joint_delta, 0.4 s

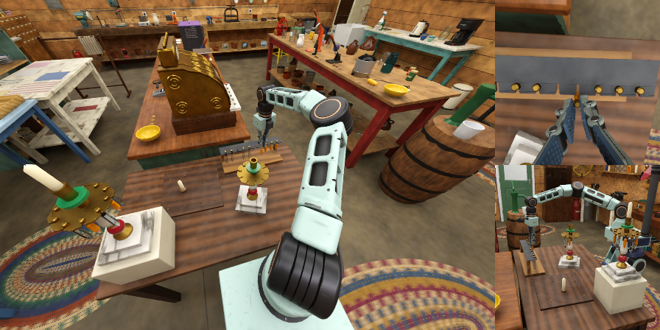R joints 41 68 61 65 -57 75 -5, 649 -151 929, 1 0 -100, 32 -95 0, 11. Torso joints 387. Base. Camera -4 114 1523, 65 -18 -74, -27 -96 0

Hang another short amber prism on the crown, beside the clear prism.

R568400522669540470635496 B500500500
